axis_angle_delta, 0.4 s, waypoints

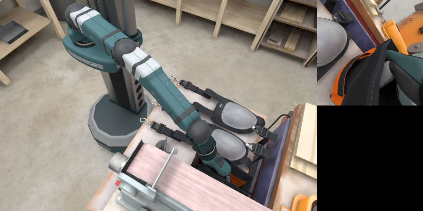R 314 764 890, 22 -1 -98, 4 100 0, 42, tips 15 19 124, 21 76 125, 4 76 125. Camera 571 683 1678, -46 -27 -85, -50 87 -1

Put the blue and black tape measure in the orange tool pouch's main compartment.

position: 0.0 0.0 0.9; rotation: -0.03 -0.65 0.76 0.1; gripper: 4.3; thumb: 0.0 -0.1 0.1; index: 0.0 0.1 0.0; middle: 0.0 0.1 0.0
